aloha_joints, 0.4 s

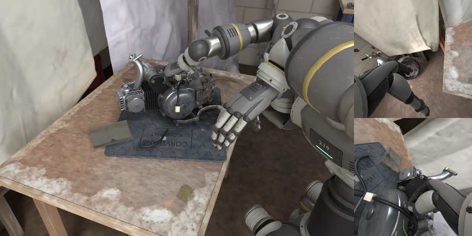R joints 102 131 -81 127 58 -57 35, 371 -608 192, -18 -31 -93, 87 -50 0, 0, tips 19 31 104, 14 48 105, 6 36 56, -9 35 50, -18 34 45. L joints 155 16 -76 122 96 -103 107, 469 -50 392, 0 0 -100, -100 0 0, 81, tips 13 10 103, 18 -89 104, 3 -90 105, -11 -90 102, -24 -88 86. Torso joints 139. Camera 749 296 739, -32 -74 -59, -92 40 0
[2.702, 0.274, -1.319, 2.124, 1.673, -1.795, 1.859, 1.00, 0.013, 0.010, 0.103, 0.018, -0.089, 0.104, 0.003, -0.090, 0.105, -0.011, -0.090, 0.102, -0.024, -0.088, 0.086, 1.775, 2.279, -1.414, 2.214, 1.005, -1.000, 0.604, 0.00, 0.019, 0.031, 0.104, 0.014, 0.048, 0.105, 0.006, 0.036, 0.056, -0.009, 0.035, 0.050, -0.018, 0.034, 0.045, 0.139]

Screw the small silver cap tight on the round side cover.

[2.703, 0.272, -1.319, 2.122, 1.673, -1.795, 1.859, 1.00, 0.013, 0.010, 0.103, 0.018, -0.089, 0.104, 0.003, -0.090, 0.105, -0.011, -0.090, 0.102, -0.024, -0.088, 0.086, 1.776, 2.277, -1.421, 2.210, 1.002, -0.997, 0.606, 0.00, 0.018, 0.036, 0.100, 0.015, 0.041, 0.100, 0.006, 0.037, 0.056, -0.009, 0.035, 0.050, -0.018, 0.034, 0.045, 0.139]
